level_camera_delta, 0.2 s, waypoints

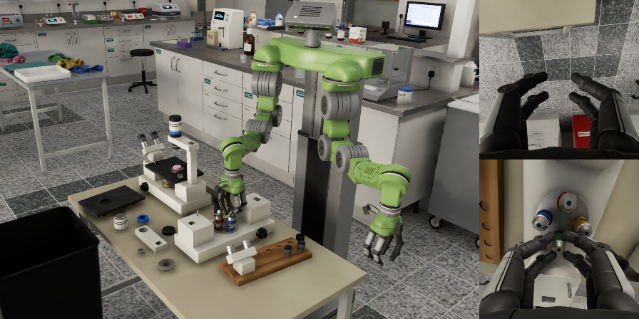R -14 864 1531, 0 100 0, -77 0 64, 11, tips 18 -13 146, 18 13 147, -18 14 147, -18 -12 147. L 437 798 1154, 0 100 0, 85 0 53, 35, tips 18 25 147, 18 -25 147, -18 -25 147, -18 25 147. Base. Camera 976, 1 39 92, 100 -2 0

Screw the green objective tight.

R501502500499442500492t500504500i500495500m500495500r500506500 Lt500500500i500500500m500500500r500500500 B500500500
